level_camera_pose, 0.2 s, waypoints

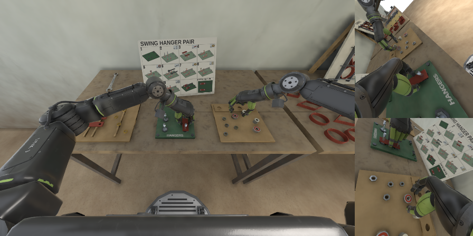R 294 422 391, 1 100 1, -81 0 58, 40, tips 15 19 125, 24 74 126, 6 74 125, -10 41 66, -21 39 59. L 35 442 341, 3 100 3, -100 3 -1, 11, tips 15 -30 124, 15 -68 126, 6 -45 63, -10 -42 56, -22 -41 51. Base. Head 0 50. Camera 463, 0 77 64, 100 0 0
R574606348501600501419500558040t500500500i500500500m500500500r500500500l500500500 L509610335503600503400503499011t500500500i500500500m500500500r500500500l500500500 B500500500 E500500

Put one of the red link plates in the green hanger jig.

Rr500500499l500500499 L509611335503600503400503499000t501485495i502516495r500499499l500499500
